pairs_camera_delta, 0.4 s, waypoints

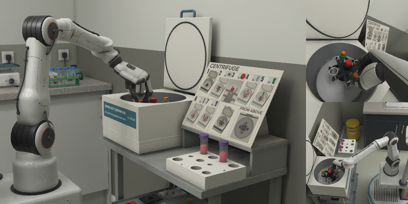R -58 -8 1815, 11 91 39, 95 2 -31, 12, tips 21 49 176, 34 83 177, 9 83 177, -15 61 79, -31 60 72. Base. Camera 531, 0 -98 -19

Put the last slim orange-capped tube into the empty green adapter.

position x=+0 y=+0 z=+0 grip=+4 thumb thumb_x=+0 thumb_y=-2 thumb_z=+0 index index_x=+0 index_y=+2 index_z=+0 middle middle_x=+0 middle_y=+3 middle_z=+0 ring ring_x=+0 ring_y=+0 ring_z=+0 little little_x=+1 little_y=+0 little_z=+0 | base forward=+0 left=+0 turn_left=+0.0
